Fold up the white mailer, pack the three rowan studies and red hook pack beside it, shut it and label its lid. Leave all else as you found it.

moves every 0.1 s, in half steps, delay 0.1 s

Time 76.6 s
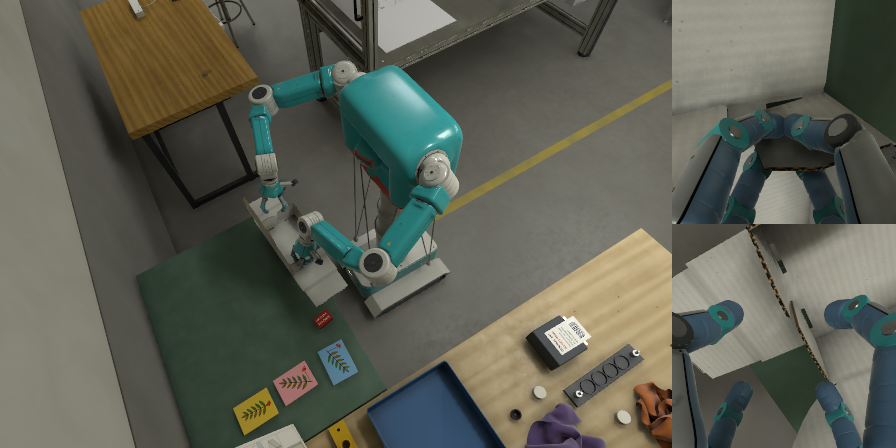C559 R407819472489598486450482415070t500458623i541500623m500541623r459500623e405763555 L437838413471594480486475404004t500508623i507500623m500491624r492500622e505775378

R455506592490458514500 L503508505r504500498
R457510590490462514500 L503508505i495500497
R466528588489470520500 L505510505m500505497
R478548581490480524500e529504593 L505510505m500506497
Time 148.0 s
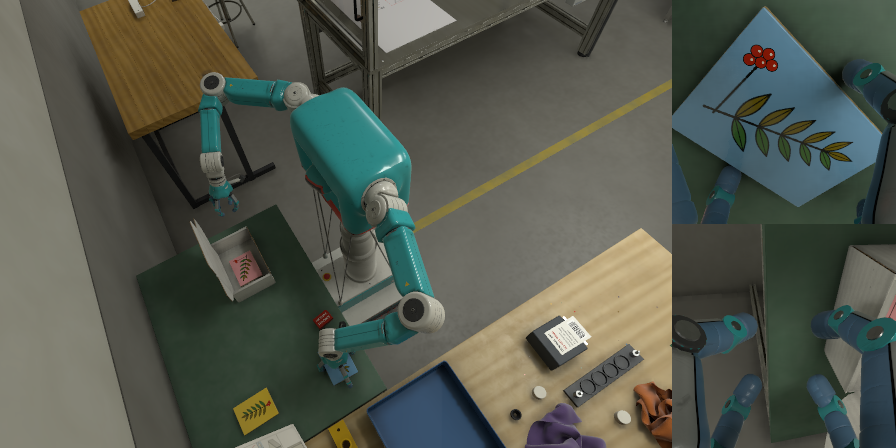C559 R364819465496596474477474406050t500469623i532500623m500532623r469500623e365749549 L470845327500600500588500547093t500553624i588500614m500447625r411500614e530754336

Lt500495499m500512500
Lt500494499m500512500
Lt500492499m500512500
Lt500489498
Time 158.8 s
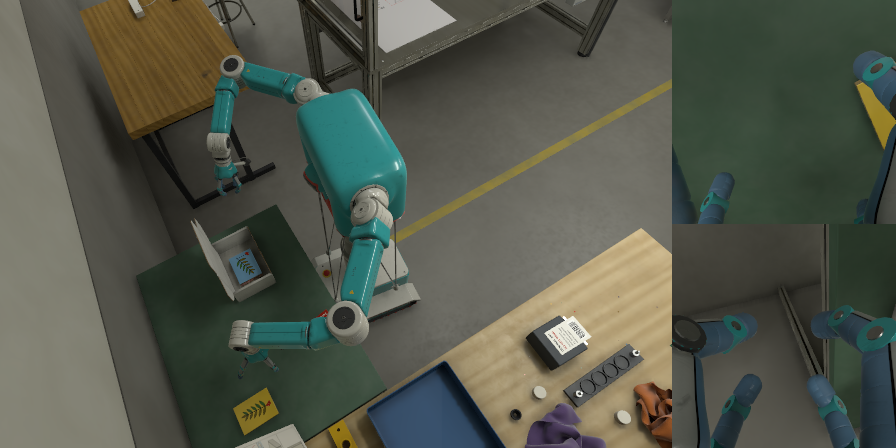C559 R364819490491596475457474413050t500469623i532500623m500532623r469500623e383748573 L413821327500600500572500430111t500561623i588500614m500437623r411500614e484754330

R502498507 L547498485500492500500 B501490475
R502496507 L547498483500490500500 B501489474
R501498506 L548498481500490500500 B501488475
R501498504 L552498480500490500500 B501487475
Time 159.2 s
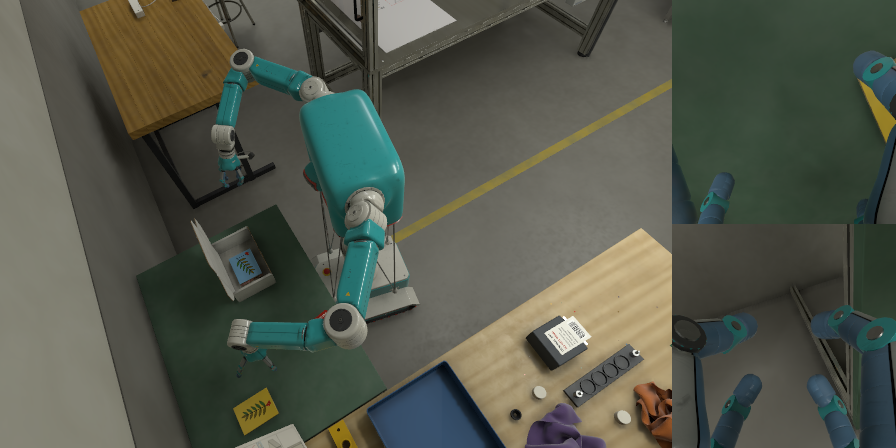C559 R366819500489596476451474417050t500469623i532500623m500532623r469500623e392748580 L413821327500600500571500430111t500561623i588500614m500437623r411500614e483751327

R501496504 L552496482500492500500 B502486475
R501496504 L549496483500492500500 B502485474
R499498506 L546498482500490500500 B503484476
L550498481500490500500 B503483476
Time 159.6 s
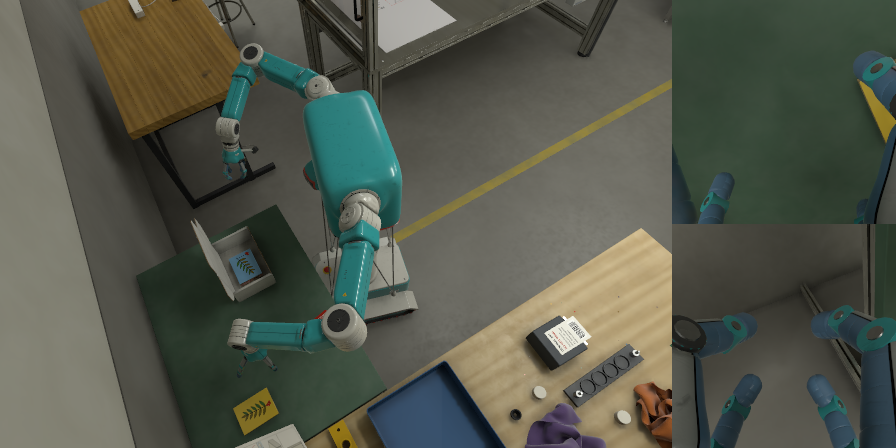C559 R368819508487596477445474420050t500469623i532500623m500532623r469500623e400748587 L413821327500600500571500430111t500561623i588500614m500437623r411500614e481747326

L549498483500492500500 B503482479
L550498481500492500500 B503482478
R501496502 L545498484502492500500 B504481478
L541496485502492500500 B504480480
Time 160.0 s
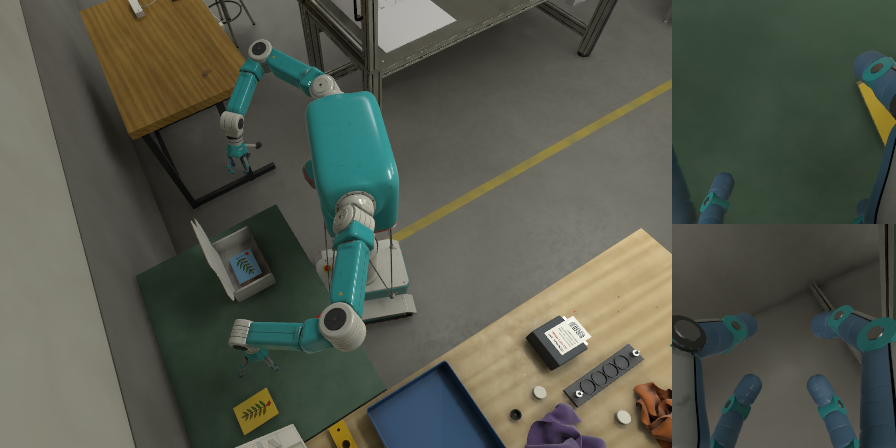C559 R371819515486596478440474424050t500469623i532500623m500532623r469500623e408748592 L414821327500600500571500430111t500561623i588500614m500437623r411500614e480742325

R496498499500498500500 L541498483500492498500 B504479485
R498498493 L546498482500492500500 B504479486
R499496494500498502500 L543498486500492500500 B503478487
L536496488500494500500 B503477489
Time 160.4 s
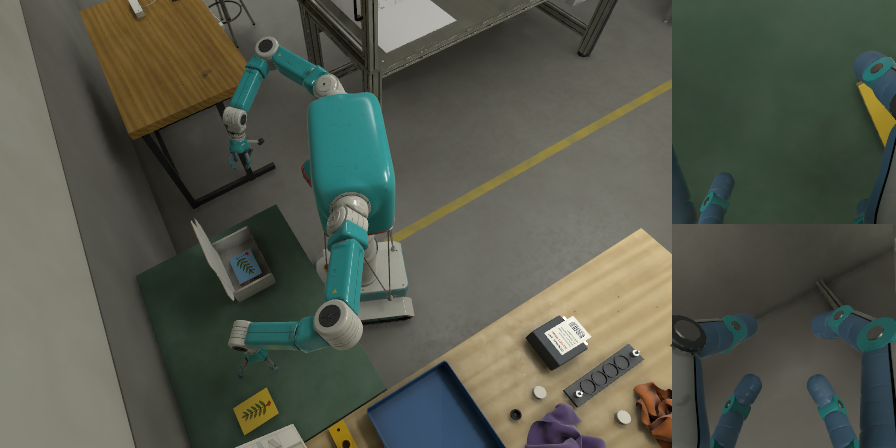C559 R372819520485596478437474427050t500469623i532500623m500532623r469500623e412748594 L415821326500600500572500431111t500561623i588500614m500437623r411500614e481737325

L529498491500494500500 B503477487
R500498502 L522498493 B503477490
R499498498500498500500 L522498493500496500500 B503476492
R499496496 L522496493500496500500 B503476494
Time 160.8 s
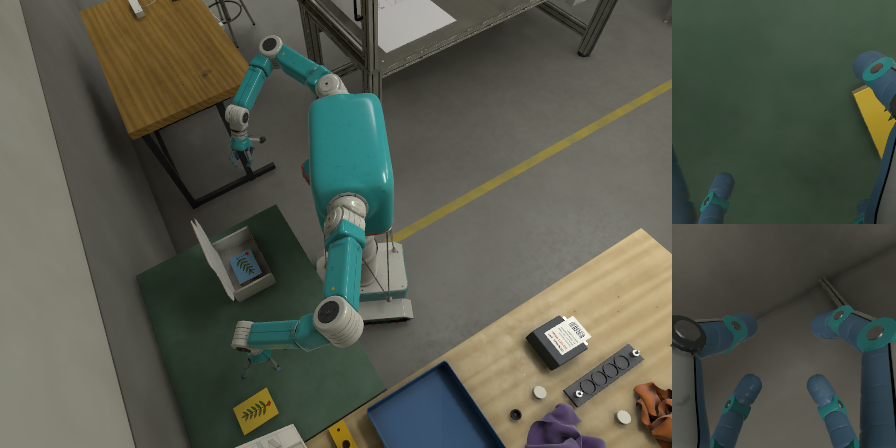C559 R372819523484596479436473428050t500469623i532500623m500532623r469500623e416748595 L415821326500600500572500431111t500561623i588500614m500437623r411500614e480734326

R499496494500498500500 L518496494 B503476496
R499498494 L516498496500498500500
R498498493500498500500 L513498497
R499496496 L511498497500498500500
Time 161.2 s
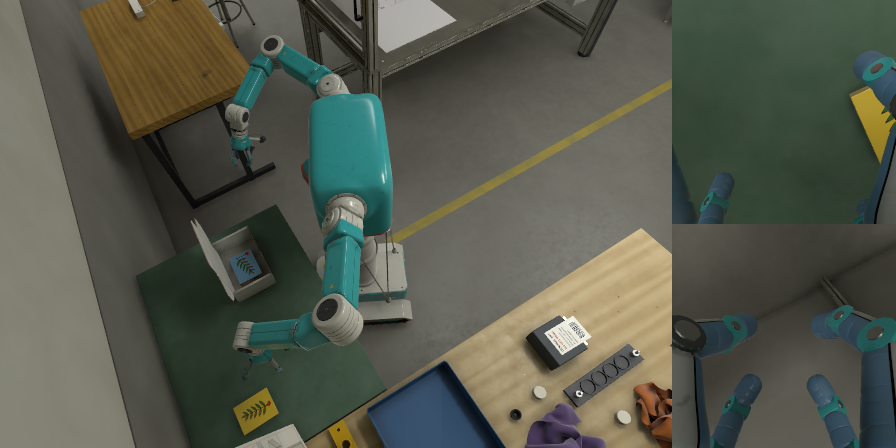C559 R372819523484596479436473428050t500469623i532500623m500532623r469500623e416749595 L417821326500600500573500432111t500561623i588500614m500437623r411500614e480732326

R499496496
L502498499
hold
hold
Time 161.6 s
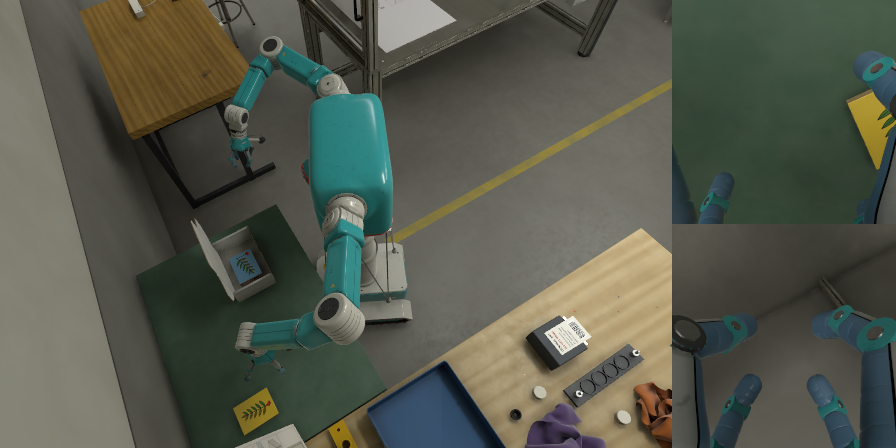C559 R372818522484596478436473428050t500469623i532500623m500532623r469500623e415749594 L418821325500600500574500432111t500561623i588500614m500437623r411500614e481732326

L490504467500510500500 B500500500
L476512430500518500500
L472516419502520500500
R501498496 L473516415500520500500
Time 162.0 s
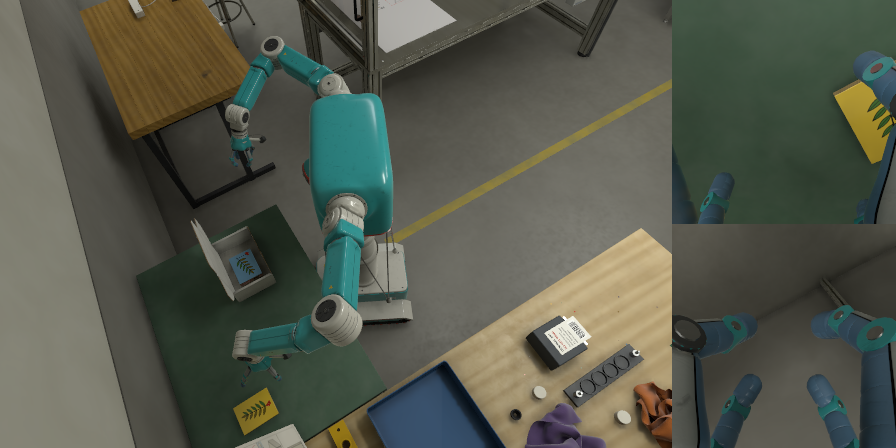C559 R373818523484596479436473428050t500469623i532500623m500532623r469500623e416749595 L415823316500600500567500426111t500561623i588500614m500437623r411500614e476737325

R499498498 L472516419500522500500
L474516420500522500500
L475516418498522501500
L473512423498520501500
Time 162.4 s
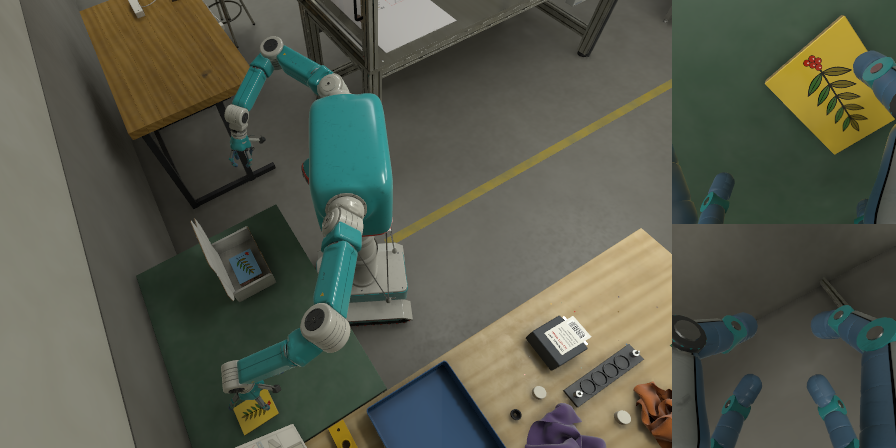C559 R372818522484596479436473428050t500469623i532500623m500532623r469500623e415749594 L409827298500600501555501416111t500561623i588500614m500437623r411500614e468747324

L482506454
L493500486500504500500
hold
R503498503 L500496502
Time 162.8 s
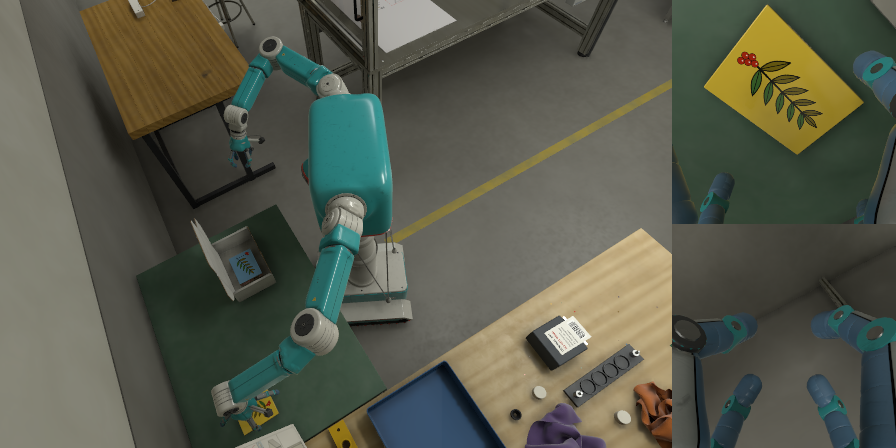C559 R372818522484596478436473428050t500469623i532500623m500532623r469500623e415749594 L406828289500600501548501412111t500561623i588500614m500437623r411500614e463752325

L500502502
L498528501498496500500
L498552501498492500500
L498556501
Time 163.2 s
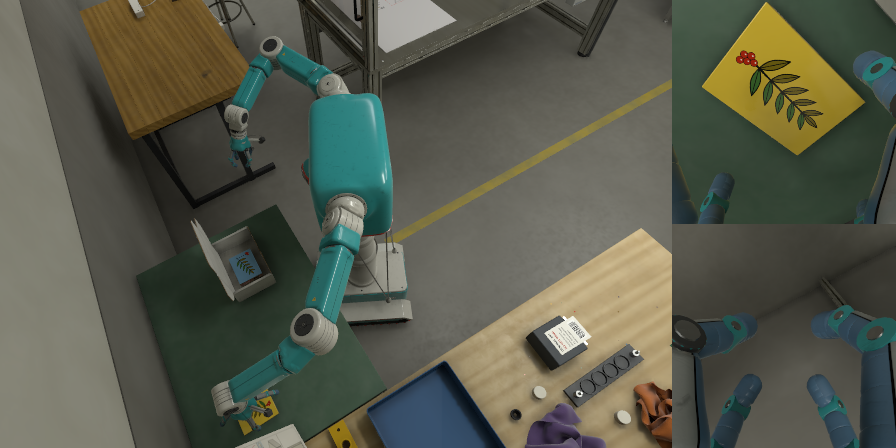C559 R372819522484596478436473428050t500469623i532500623m500532623r469500623e415749594 L405833290500600500550500413111t500561623i588500614m500437623r411500614e462755325

L500546500498496501500
L502538500
L502532500500500500500
L500518500
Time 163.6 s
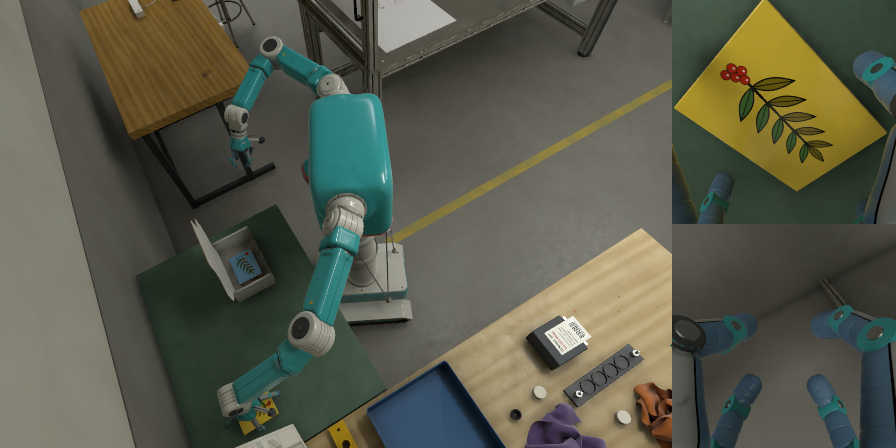C559 R372819522484596478436473428050t500469623i532500623m500532623r469500623e415749594 L405843289500600499552499415111t500561623i588500614m500437623r411500614e460761326

hold
hold
hold
Lt500490501m500507501
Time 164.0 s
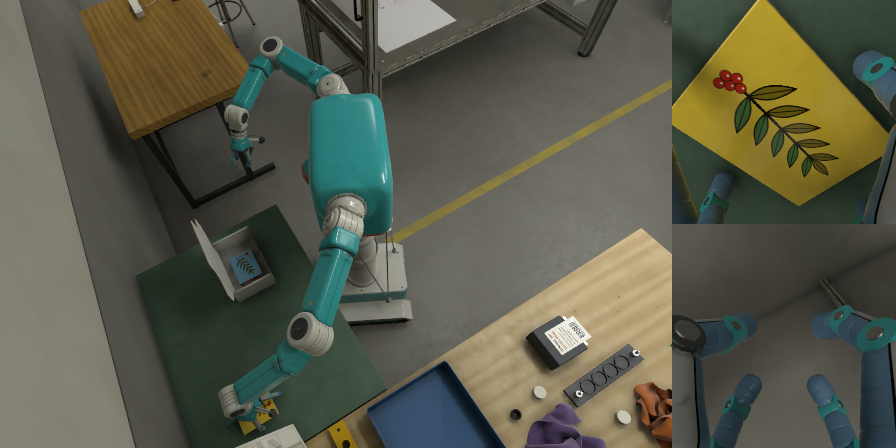C559 R372819522484596478436473428050t500469623i532500623m500532623r469500623e415749594 L405845290500600499552499415111t500561623i588500614m500437623r411500614e459761326

Lm500512502
Lt500490501m500512502
Lt500493499m500512501
Lt500495499m500512501
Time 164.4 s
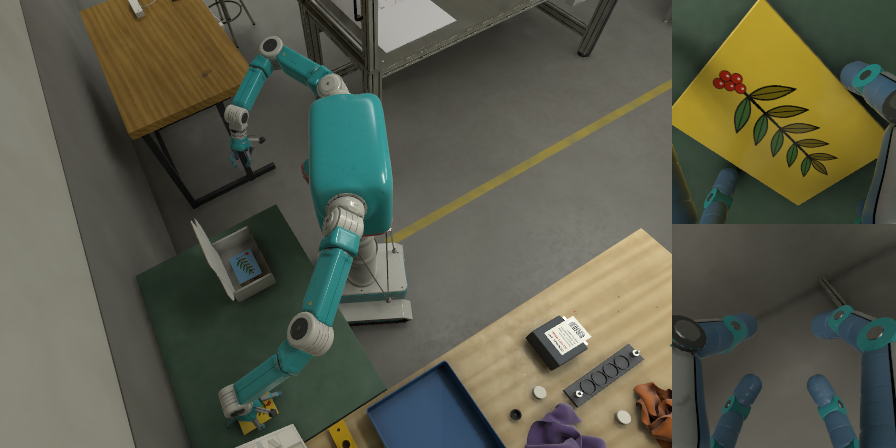C559 R372819522484596478436473428050t500469623i532500623m500532623r469500623e415749594 L404844290500600499552500415093t500551624i588500614m500445625r411500614e459761326

Lt500496499m500512500
Lt500495499m500512500
Lt500493498m500512500
Lt500491498
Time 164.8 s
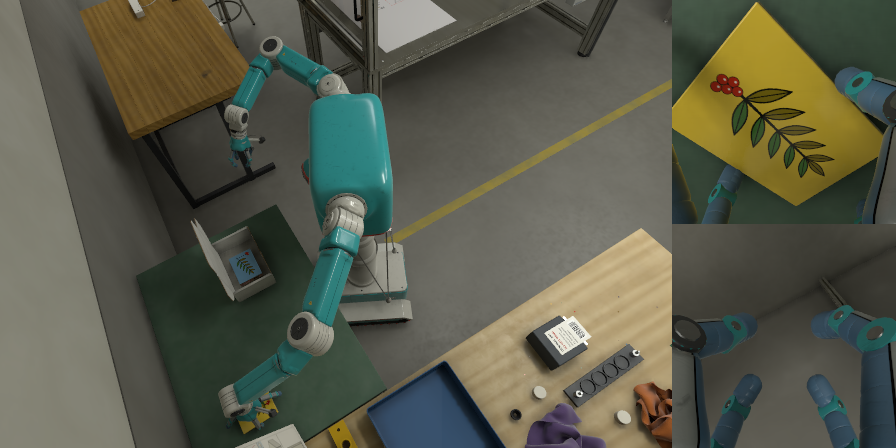C559 R372819522484596478436473428050t500469623i532500623m500532623r469500623e415749594 L404844290500600500552500415087t500549623i588500614m500449625r411500614e459761326

Lt500490498
Lt500489499
Lt500489500
L502496500t500489502
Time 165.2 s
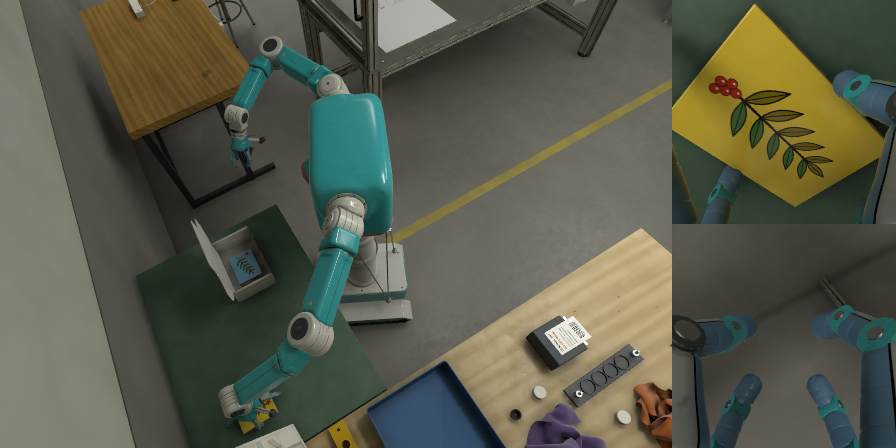C559 R372819522484596478436473428050t500469623i532500623m500532623r469500623e415749594 L405844289500600500552500415085t500547622i588500614m500448625r411500614e459761326

L502484500t500490502
L500464500
L500436500e510460494
L500422500e514452495
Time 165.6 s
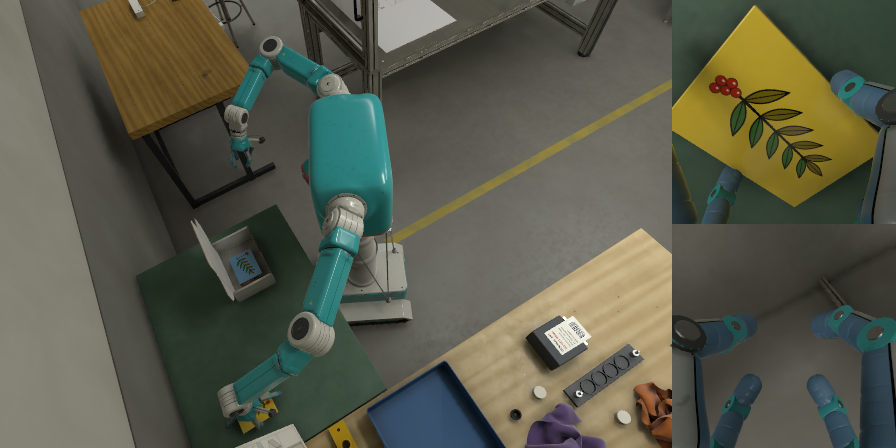C559 R372819522484596479436473428050t500469623i532500623m500532623r469500623e415749594 L405839289500600499552499415078t500543624i588500614m500451625r411500614e461756325

L502446500t500508499
hold
hold
hold
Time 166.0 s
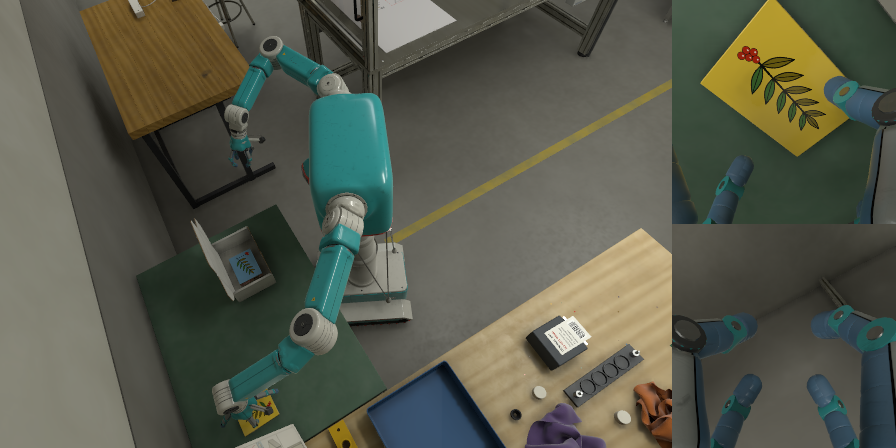C559 R372819522484596479436473428050t500469623i532500623m500532623r469500623e415749594 L405831289500600499552499415073t500546624i588500614m500460625r411500614e463752325

hold
hold
Lt500510500m500488500
hold
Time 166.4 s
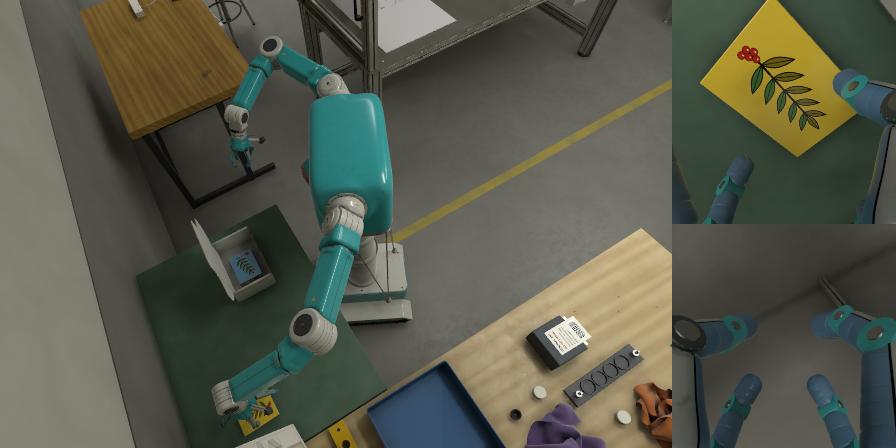C559 R372819522484596479436473428050t500469623i532500623m500532623r469500623e415749594 L405831290500600499552499415075t500548623i588500614m500460625r411500614e463753325

Lt500510500m500488500
Lt500508500m500488499
Lt500506500m500489498
hold
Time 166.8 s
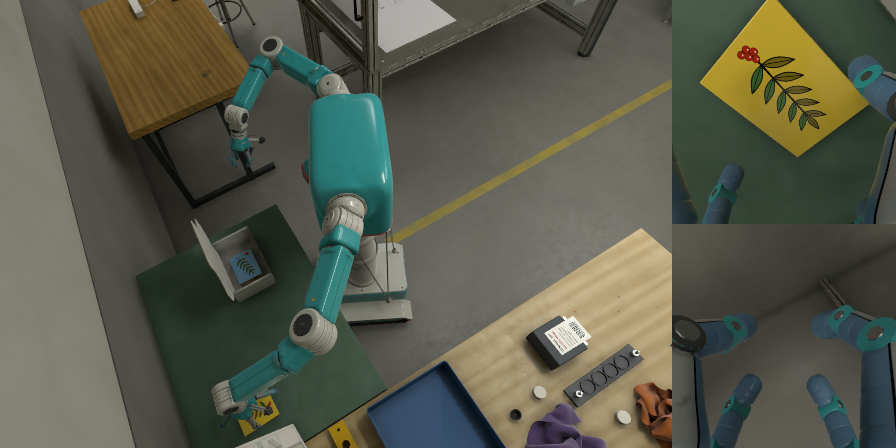C559 R372819522484596478436473428050t500469623i532500623m500532623r469500623e415749594 L405831290500600499552499415102t500560624i588500614m500445625r411500614e463753325

hold
Lt500500499
Lt500499500
hold
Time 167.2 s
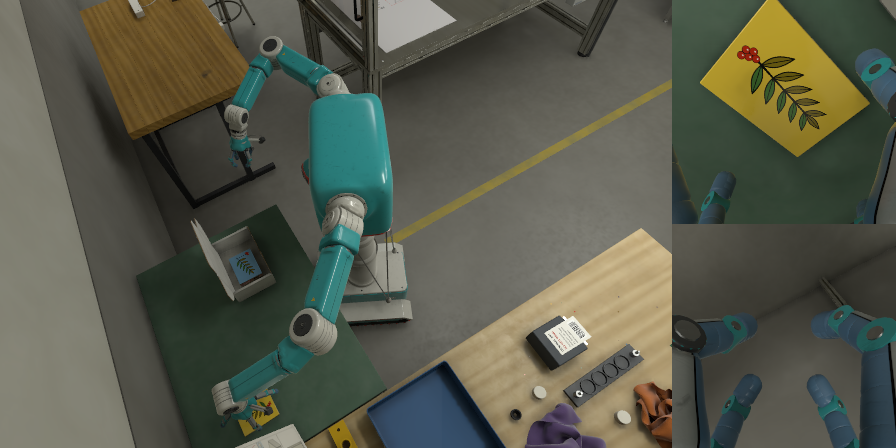C559 R372819522484596479436473428050t500469623i532500623m500532623r469500623e415749594 L405831290500600499552499415110t500562623i588500614m500439623r411500614e462753325

hold
hold
L500486500
L500476502
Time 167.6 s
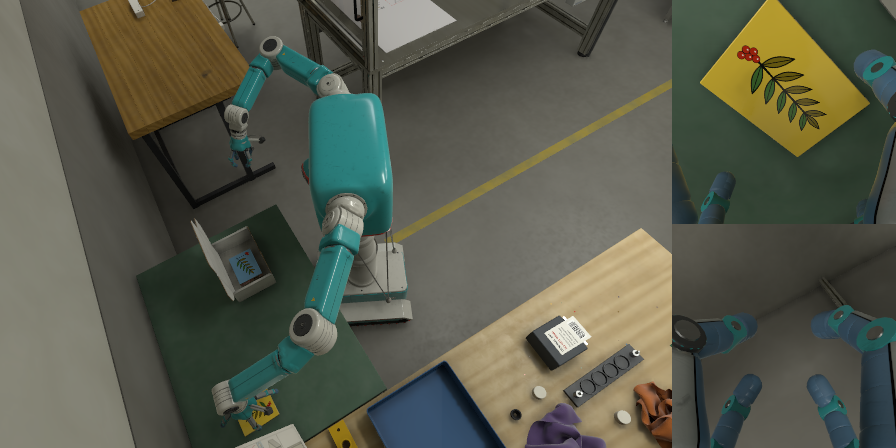C559 R372819522484596479436473428050t500469623i532500623m500532623r469500623e415749594 L405831290500600499552499415110t500562623i588500614m500439623r411500614e463752325

L500480502
hold
hold
hold
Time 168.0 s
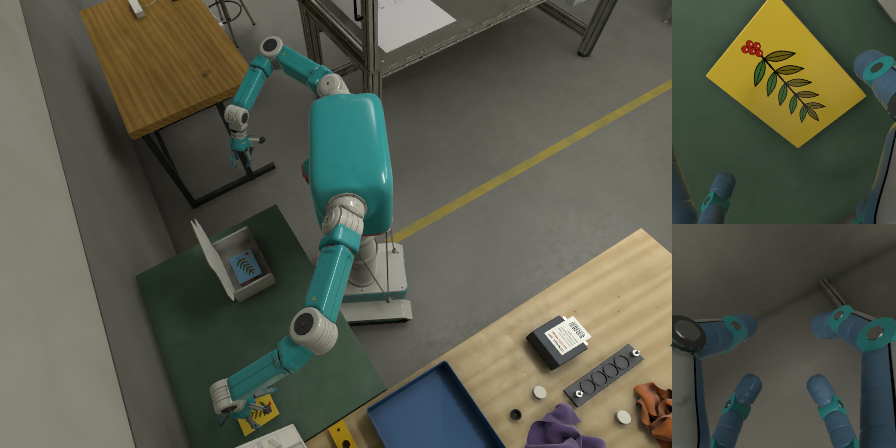C559 R372819522484596479436473428050t500469623i532500623m500532623r469500623e415749594 L404828290500600499552499415110t500562623i588500614m500439623r411500614e463751325

hold
L504528499
L507556498500498500500
L505558497
